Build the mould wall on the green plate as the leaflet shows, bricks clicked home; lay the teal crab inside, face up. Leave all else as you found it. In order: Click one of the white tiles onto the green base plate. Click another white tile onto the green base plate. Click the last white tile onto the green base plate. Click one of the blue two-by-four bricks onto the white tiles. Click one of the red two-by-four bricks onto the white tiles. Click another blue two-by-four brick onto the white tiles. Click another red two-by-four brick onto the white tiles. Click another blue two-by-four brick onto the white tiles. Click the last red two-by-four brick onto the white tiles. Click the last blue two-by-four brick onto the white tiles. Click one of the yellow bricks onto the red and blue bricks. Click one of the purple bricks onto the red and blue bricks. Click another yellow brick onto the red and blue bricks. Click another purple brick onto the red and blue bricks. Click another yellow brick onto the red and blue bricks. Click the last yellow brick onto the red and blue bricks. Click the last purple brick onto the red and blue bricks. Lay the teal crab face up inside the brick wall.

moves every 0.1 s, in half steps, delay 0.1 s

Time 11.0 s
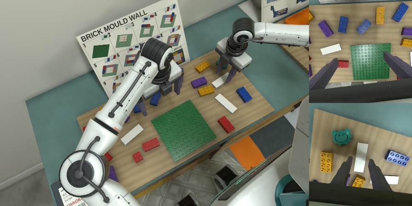C564 R561698375500600500557500418046e633630357 L494669333500600500583500556128e457611268

R500502500
R502518499
R503534501
R501534502
R500524500
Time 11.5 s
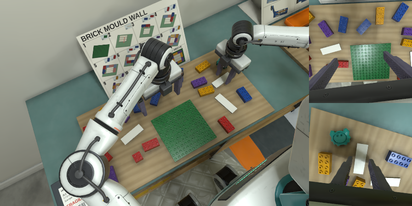C564 R561702375500600500557500418046e633632357 L494669333500600500583500556128e457611268

hold
R500504500
hold
R500500500500502500460
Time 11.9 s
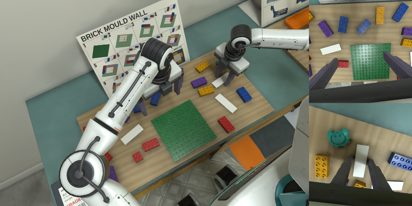C564 R561705375500600500557500418046e633633357 L494669333500600500583500556128e457611268

R500500500500502500460
R500498500500500500460
R500500500500500500460
R500500500500500500490
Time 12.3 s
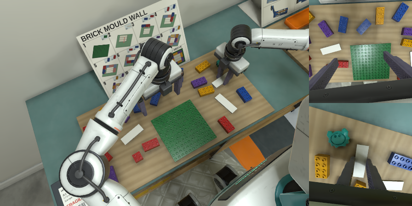C564 R561705375500600500557500418031e633633357 L494669333500600500583500556128e457611268

R500500500500500500490
R500486500500500500490
R500464500
R499454494
R501462484500498500500
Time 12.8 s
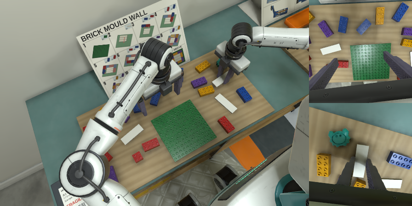C564 R561702375500600500556500417031e634632357 L494669333500600500583500556128e457611268

R503490483
R503524492
R501540497
R500534500
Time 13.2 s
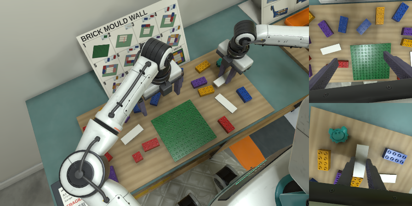C564 R561699373500600500557500418031e634631357 L494669333500600500583500556128e457611268

R498524501
R498516501
R500510500
hold
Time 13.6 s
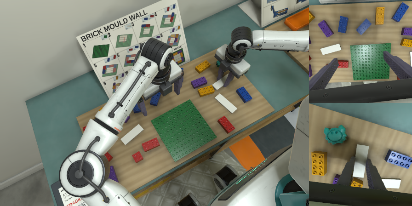C564 R561705373500600500557500418031e634633357 L494669333500600500583500556128e457611268

hold
hold
R500500500500500500515
hold
hold
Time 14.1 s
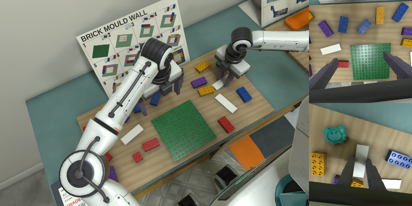C564 R561705373500600500557500418035e634633357 L494669333500600500583500556128e457611268

hold
R500496500 L497502499500500500481
R500476500 L485508492500498500500
R501454493500498500540 L468516480
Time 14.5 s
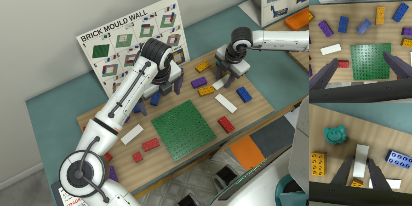C564 R561705373500600500557500418046e634633357 L493669333500600500583500556128e457611268

R499448458500494500540 L449526470500496500500
R499460422500492500536 L436536463500494500500
R497480405500490500500e504486500 L431542461500492500500
R497498405499490498500 L431546461500492500500
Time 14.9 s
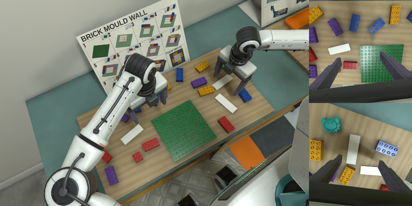C564 R561695361500600501561501421103e636630356 L482675326500600500581500559109e449614260

R500514424499492498500 L434554462498494501500
R501522448 L438558466500494500500e471524452
R499516476498498501500 L450562472500494500500e478524462
L459562476500494500500e484524468
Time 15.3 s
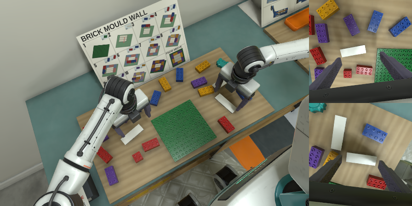C564 R561698347500600501565500424103e635630357 L468687318500600500577500563109e441620249

R500502500 L475554486500496500500
L488540495500496500500
L496522497
R500500500
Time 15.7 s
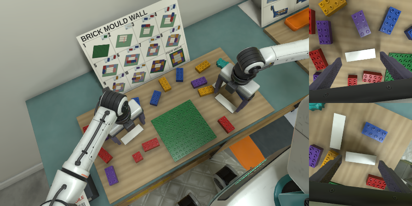C564 R560698347500600500565500424103e635631357 L463698315500600500575500566109e439625244

L500500500
hold
R500502500
R502516499
R502530499
R502534499
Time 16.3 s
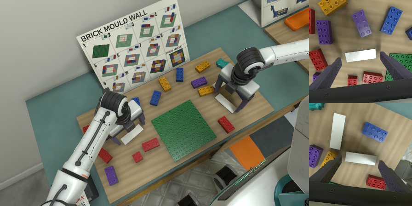C564 R560700347500600500565500424103e635632357 L463698315500600500575500566109e439626244

R500526500
R500516500
R500504500
hold
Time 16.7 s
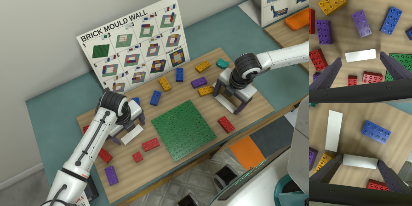C564 R561705347500600500565500424103e635634356 L463698315500600500575500566109e439626244

R500500500500500500460
R500500500500500500460
R500500500500500500460
hold
R500500500500500500460
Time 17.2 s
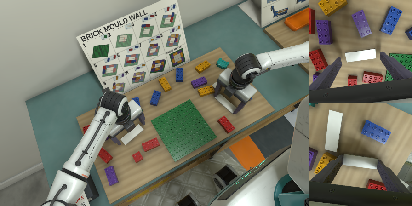C564 R561705347500600500565500424095e635634356 L463698315500600500575500566109e439626244

R500500500500500500490
R500496500500500500490
R500478500500500500490
R497458499500502500500
R489456496500514500500e487474505
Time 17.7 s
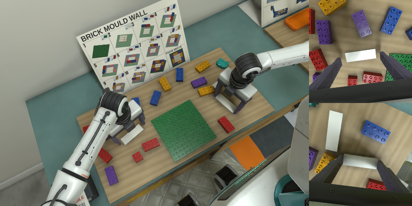C564 R561703347500600500565500424095e635633356 L463698315500600500575500566109e439626244

R480466492499528498500e475480508
R472478489499536498500
R464486487500536500500
R461488486501536502500
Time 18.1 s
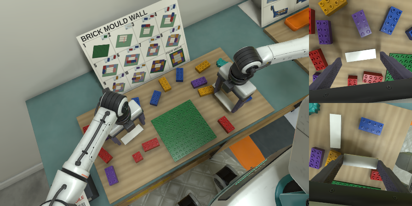C564 R557696345501600500550500414095e630630358 L463698315500600500575500566109e439625244

R461490484501536502500
R461494486500536500500 L500500500
R461496486498534501500
R461496484499534503500
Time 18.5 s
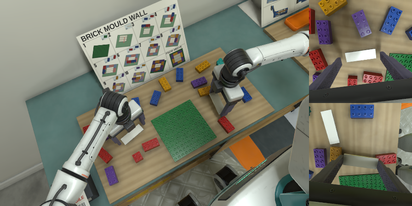C564 R548694342501600500525500403095e621629360 L463698315500600500575500566109e439625244

R462498483501536502500
R461498484500536500500
R461500486500536500500
R461500486500536500500
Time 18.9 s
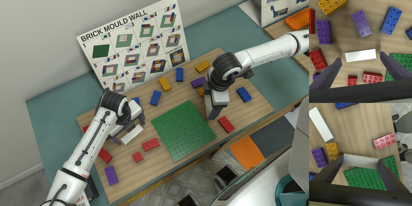C564 R540693339500600500498500400095e612629360 L463698315500600500575500566109e439625244

R461500484501536502500
R461502484501536502500e462492497
R461502486500536500500
R461502486500536500500
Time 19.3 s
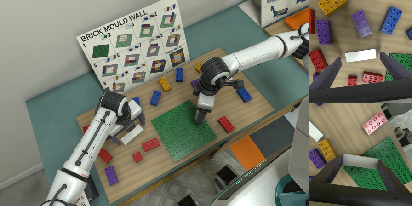C564 R531693335500600500471500404095e602628360 L463698315500600500575500566109e439625244

R462504483500536500500
R463506485501536502500
R461506486501534502500
R461508486498534501500
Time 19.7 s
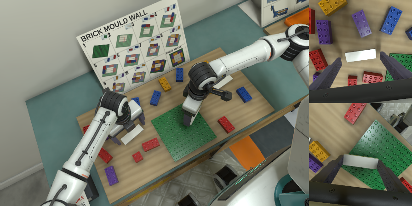C564 R523694332500600500446500416095e593628358 L463698315500600500575500566109e439625244

R463510485498536501500
R463514485501536502500
R466518486501536502500
R472524489500534500500
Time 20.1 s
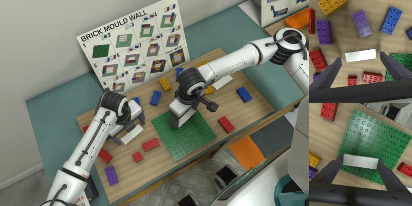C564 R515696329500600500425500433095e585629356 L463698315500600500575500566109e439625244

R480526492500530500500
R488516495500518500500
hold
R500500500
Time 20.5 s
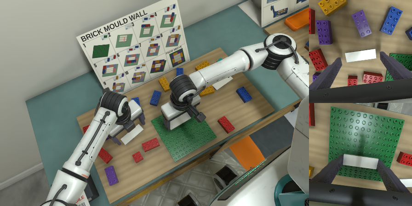C564 R510701327500600500413500451095e580632354 L463698315500600500575500566109e439625244

hold
hold
R498504501
R498510501500502500500
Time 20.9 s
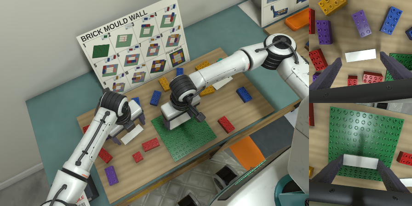C564 R510701327500600500413500451095e581632354 L463698315500600500575500566109e439625244

R500512500
R500508500
R502504499
R504502498
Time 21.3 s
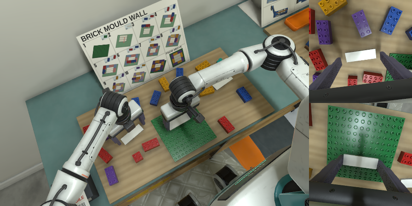C564 R510703327500600500413500452095e580633354 L463698315500600500575500566109e439625244

R503502501
R500502504
hold
R500502500
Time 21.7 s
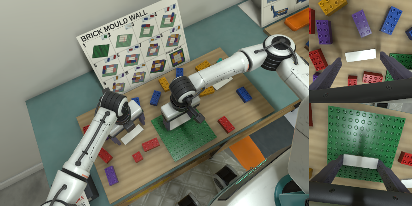C564 R510703327500600500413500452095e581633354 L463698315500600500575500566109e439625244

R499506498
R499508498
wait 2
R502506499
R502502499500500500510
R499502498500500500508
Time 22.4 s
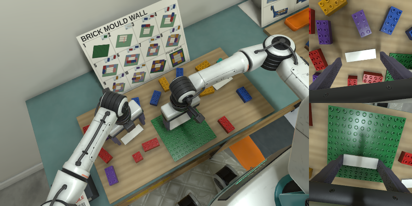C564 R510703327500600500412500452095e580633354 L463698315500600500575500566109e439625244

hold
R500500500
R500498500
R500488500
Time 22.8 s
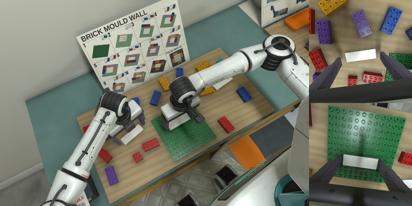C564 R510703327500600500413500452103e580633354 L463698315500600500575500566109e439625244

R500478500
R500482500
hold
hold
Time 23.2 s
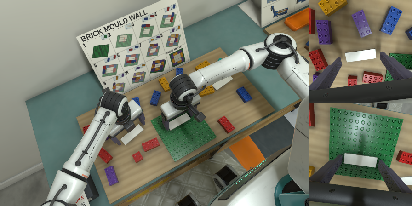C564 R510700327500600500412500452103e580631354 L463698315500600500575500566109e439625244

R500500500500500500460
hold
hold
hold
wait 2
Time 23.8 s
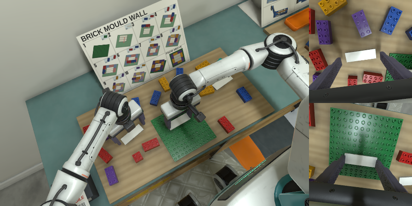C564 R510700327500600500412500452075e580631354 L463698315500600500575500566109e439625244

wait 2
R500502500
R500510500
R500518500
R500524500
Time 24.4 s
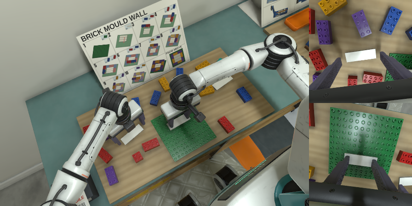C564 R510701327500600500412500452063e580632354 L463698315500600500575500566109e439625244

R500528500
R500538500
R500544500
R500544500
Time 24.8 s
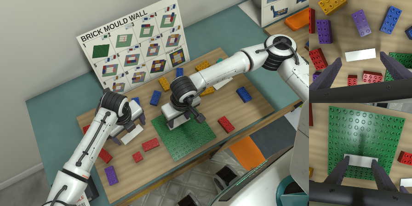C564 R510702327499600501412500452063e581632354 L463698315500600500575500566109e439625244

hold
hold
L499518503
L499534503
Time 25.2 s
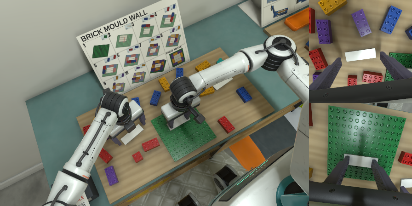C564 R510703327500600501412500452063e580633354 L463698315500600501575500566109e439626244

L499538503
L497528504
L497516504
L497506504
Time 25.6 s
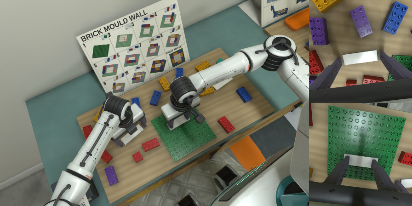C564 R510703327500600501412500452063e580633354 L463705315500600500575500566109e439629245

hold
L496502502500500500460
L496502502498500501460
L497502504498500501460
L499502503500500500460
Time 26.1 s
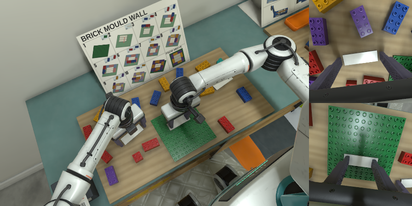C564 R510703327500600501412500452063e580633354 L463705315500600500575500566096e439629245

R500536500 L496504502500500500490
R500518500 L496504502499500498490
R501494502498500501540 L497502504499500498490
R508476507
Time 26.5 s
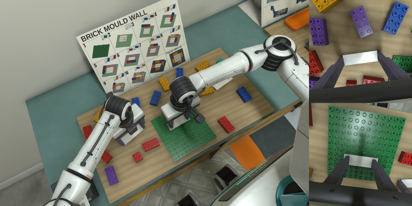C564 R510703327500600500412500452063e580633354 L463705315500600500575500566095e439629245

R518460518500498500500 L500500500
R540460534500496500500 L502482499
R558466552500496500500 L504462500
R569474561500496500500 L530452503500504500500
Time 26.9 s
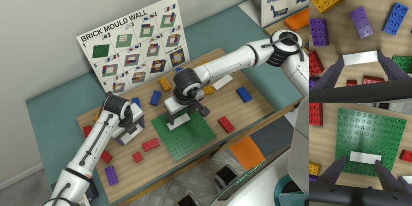C564 R515696331500600500413500450093e586629356 L463703315500600500575500566095e439628245

R574482566499496498500 L561454505500508500500
R574488566499496498500 L582468508498510501500
R574494566500496500500 L592484509498510501500e523484546
R574498566502496499500 L597494509500510500500e527488549
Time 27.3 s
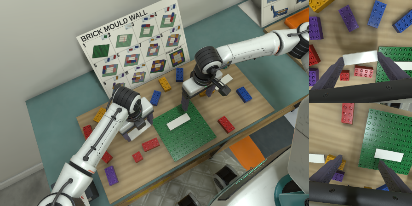C564 R530691345499600500415499448103e604628360 L474694316500600500579500562095e441624249

R574502566501496497500 L598500508502512499500e529494548
R574508566499496498500 L598506508501512497500
R572510567500496500500 L597510509499510498500
R570516563 L589518508499510498500
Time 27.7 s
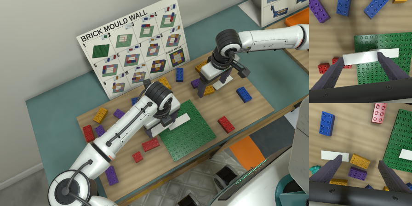C564 R546692359500600500416499445103e622628360 L496694318499600500583500555095e448623260

R562522556501496497500 L580524507500510500500
R545528540 L556530505502508499500
R526528525 L533530503
R513518512500500500500 L516520501499502498500
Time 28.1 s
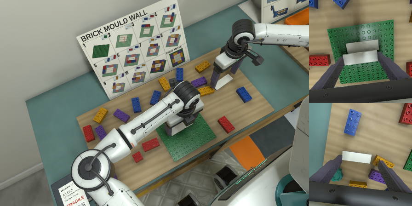C564 R559696371500600500418500443103e633630357 L512698320499600500587501549095e456625271

hold
hold
hold
L499504498
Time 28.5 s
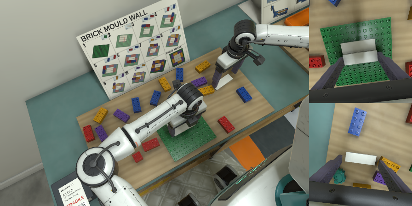C564 R561698373500600500418500443103e634631357 L515701320500600500588500548095e458627272

R500502500 L501510497
L502512499
L499508503
L496506502
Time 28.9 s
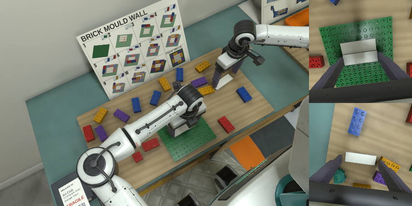C564 R561698373500600500418500443103e634631357 L515702320500600500587501548095e458628272

L496506500502500499500
hold
L499506498
L500510500
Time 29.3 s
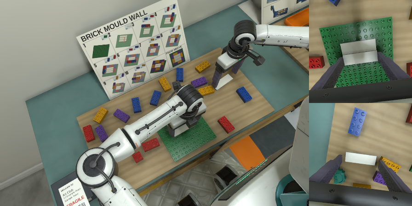C564 R561698373500600500418500443103e634631357 L514702320500600500587500549095e457628272

L500512500e500500500
hold
hold
hold
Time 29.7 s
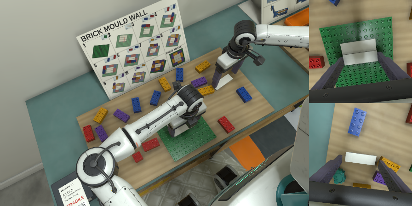C564 R561698373500600500418500443103e634630357 L514702320499600500587501548095e458627272

hold
L500504500
L500498500
L500496500
hold
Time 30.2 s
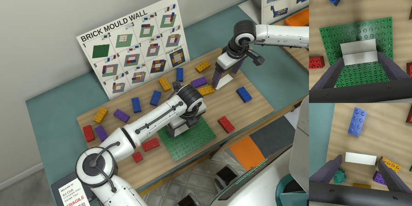C564 R561698373500600500418500443103e634631357 L514702320500600500587500549095e457627272

hold
R500500500
hold
L500504500
L500506500
L497506499
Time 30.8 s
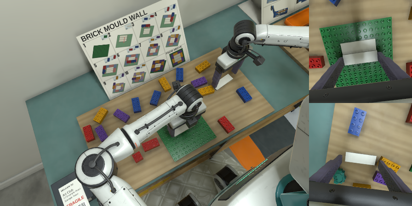C564 R561698373500600500418500443103e634631357 L514702320500600500587500548095e457627271

L495504498
hold
L500502500
L503506501
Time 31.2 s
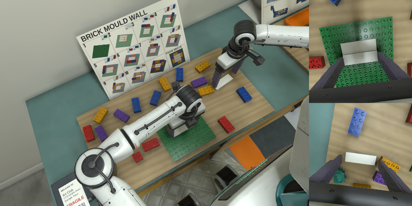C564 R561698373500600500418500443103e634631357 L514702320500600500587500548095e457627271

L503508501
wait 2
L502506499
L502502499500500500510
L502502499500500500508
hold
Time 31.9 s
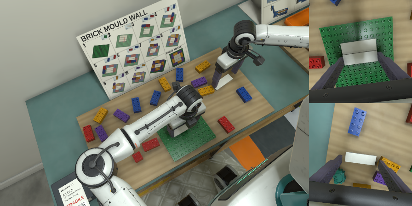C564 R561698373500600500418500443103e634631357 L514702320499600500587500549095e457627271

hold
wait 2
L501498502
L500488500
L500480500
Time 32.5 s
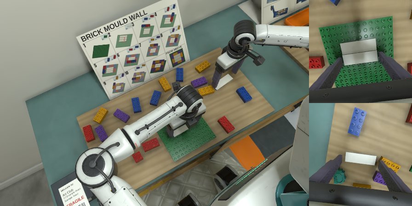C564 R561698373500600500418500443103e634631357 L514703320500600500587500549103e457627271

L500486500
hold
hold
L500500500500500500460
L500500500500500500460
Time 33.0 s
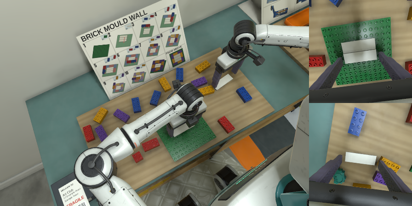C564 R561698373500600500418500443103e634631357 L514700320500600500587500549103e457626271

L500500500500500500460
hold
L500500500500500500468
hold
hold
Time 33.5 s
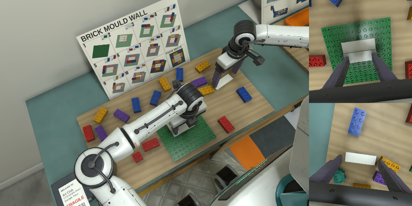C564 R561698373500600500418500443103e634631357 L514700320500600500587500549063e457626271

hold
L498506501
L496514502
L495522503
L496526502
